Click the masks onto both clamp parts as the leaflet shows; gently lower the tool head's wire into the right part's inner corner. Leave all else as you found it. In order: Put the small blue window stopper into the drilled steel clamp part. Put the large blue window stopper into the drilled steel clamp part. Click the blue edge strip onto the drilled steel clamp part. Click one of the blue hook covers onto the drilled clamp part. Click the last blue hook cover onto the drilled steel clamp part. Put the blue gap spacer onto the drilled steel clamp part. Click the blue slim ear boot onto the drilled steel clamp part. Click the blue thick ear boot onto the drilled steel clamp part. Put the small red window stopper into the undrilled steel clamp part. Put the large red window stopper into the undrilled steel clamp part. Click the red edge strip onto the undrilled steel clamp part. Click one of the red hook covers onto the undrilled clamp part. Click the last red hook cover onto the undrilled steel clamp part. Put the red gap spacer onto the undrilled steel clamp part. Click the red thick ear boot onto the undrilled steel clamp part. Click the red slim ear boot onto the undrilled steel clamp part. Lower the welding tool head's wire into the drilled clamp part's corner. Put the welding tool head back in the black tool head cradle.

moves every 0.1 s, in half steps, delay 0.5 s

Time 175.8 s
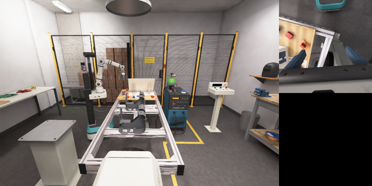C517 R429599785499600500469499595110e340515779

hold
R500496500
R500484500e500486500
R500470500e500468500
R500456500e500456500
R500448500e498454501
R500446500e497456499
R500454500e498458501
R500458500e500458500
R500458500e500456500
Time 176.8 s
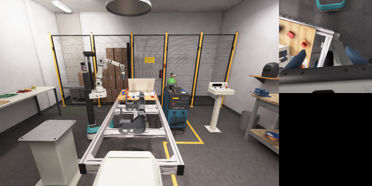C517 R429594785499600500469499595110e340509779

R500454500e500456500
R498458501e500456500
R500458500e500456500
R500458500e500456500
R500464500e502458499
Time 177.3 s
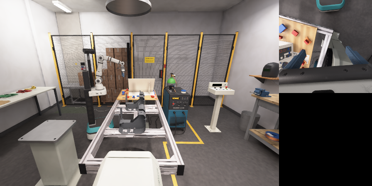C517 R429581785499600500469499595110e340498779

R500478500e503466501
R500492500
hold
hold
hold
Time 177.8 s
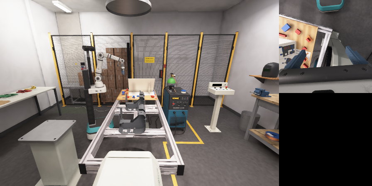C517 R429570785499600500469499595110e340487779

hold
R512496497498500501500
R527492492494502501500
R549490486484504499500
R564486481474506497500
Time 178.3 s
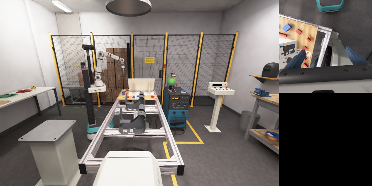C517 R429569785499600500469499595110e340485779

R576482478468508497500
R582480477463508497500
R586480475463508496500
R586478477462508494500
R584476476462508494500
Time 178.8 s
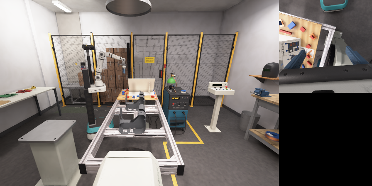C517 R438567782500599490472510595110e348487780

R585476478462508494500
R583476479462508494500
R581476480463508493500
R571478482468506493500
R561480484473504495500
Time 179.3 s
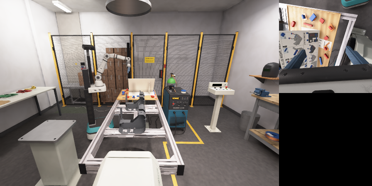C517 R460562776501591458480541589110e368495785

R543484489483502497500
R528490494490500498500
R514496496
hold
R500500500500500500500
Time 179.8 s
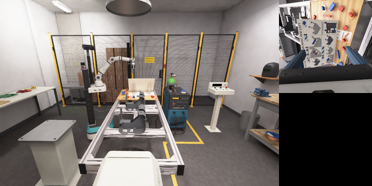C517 R480556772502574433488566574110e387510791

hold
R499500498500500500460
R494506492500500500460
R487514482502502499460
R475528465506508493460
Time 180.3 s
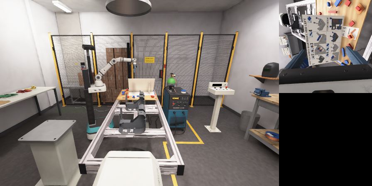C517 R484555771503572430488570571110e391514792

R464540451512514488460
R456550443517518483467
R453552438520522482500
R451554439520524482500
R452556441520526482500
R450556442520526482500
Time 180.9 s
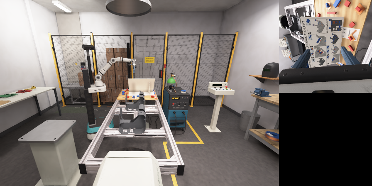C517 R479561765502574433495567574075e386508788

R452554441521528484500
R451554439519528484500
R452556441520528486500
R450556442520528486500
R450556442521530488500
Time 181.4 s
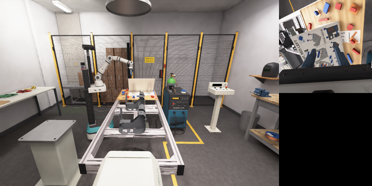C517 R467575749502584446523552582051e376500778

R452556441519530489500
R453554443519530489500
R451556443520530491500
R452556441520530491500
R454558440519530493500
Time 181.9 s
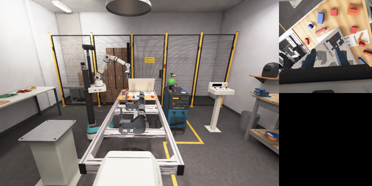C517 R454590733501592462550532581051e370496769

R452556441519532493500
R453556443520532495500
R455558442519532498500
R462556443517530499500
R468552446516528497500
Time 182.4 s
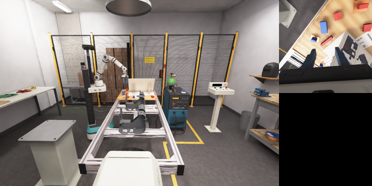C517 R442605718501598479572514568051e368497758

R482542453513522499500
R500532462509516500500
R520526477504508500500
R528524489503504501500
R521522497502502499500
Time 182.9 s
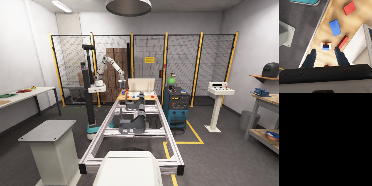C517 R432620703500600495589502546051e370502745

R508520498
R500512500
hold
hold
R504508500
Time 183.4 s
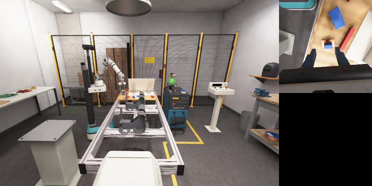C517 R435627697500600500592500539051e376509738

R506518499
R508532498
R508542498
R504542500498500501500
R502536499
R500524500
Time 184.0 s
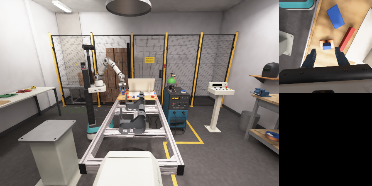C517 R436630697500600500592500539051e377511737

R500516500
hold
R500502500
R498500501500500500460
R498500501500500500460
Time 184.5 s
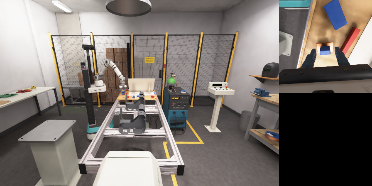C517 R437639697500600500592500538051e381516735

R500498500500500500460
R500498500500500500460
hold
R500500500
hold
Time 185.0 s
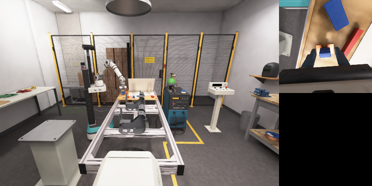C517 R437641697500600500592500538044e382517734

hold
R500488500
R496474500
R478460499
R455456499
R427458499500502500500
R405466500
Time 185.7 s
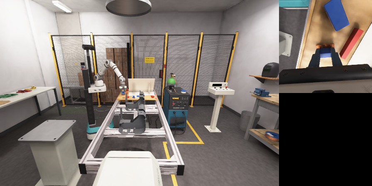C517 R437641697500600500592501538027e382516735

R394470501
R391472503501502502500
R392470505
R392468506501502502500
R392468506
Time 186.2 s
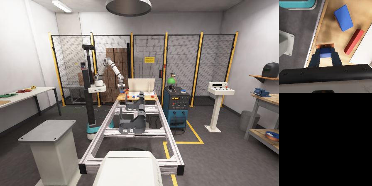C517 R426631697500600499593500538027e370506738

R392468509501502502500
R393466508
R393464508500502500500
R393464508
R392464511499502503500
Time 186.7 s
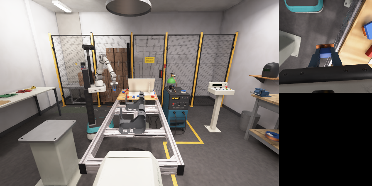C517 R398623697500600500593500537027e352494743

R392464511
R394464510501502502500
R394464510501504502500
R392462511
R393460513
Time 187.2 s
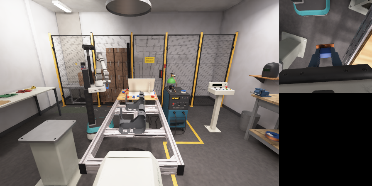C517 R370614699501600500594499535027e334486754

R395460512
R395460512501502502500
R395460512
R396460514502502504500
R399460515500502504500
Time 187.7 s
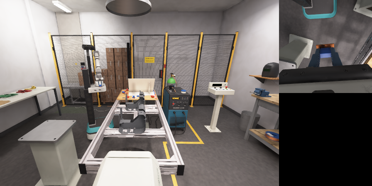C517 R343605702501600500594499533027e322483770

R410464511
R427470510
R450478506
R470486503
R485492501
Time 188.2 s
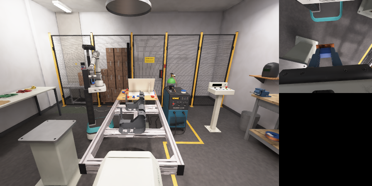C517 R316595705501600500595499532027e320483782

hold
hold
hold
B503500500
B510500502
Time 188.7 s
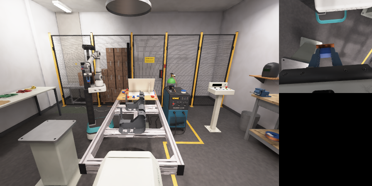C517 R302589707500600500595500532027e322483785

B521500504
B532500506
B541500509
B547501512
B551501514
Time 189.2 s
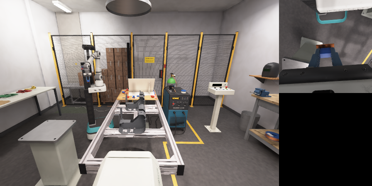C517 R303589707500600500595500532027e324483785

B552501514
B549500514
B543500513
B535501512
B525501510
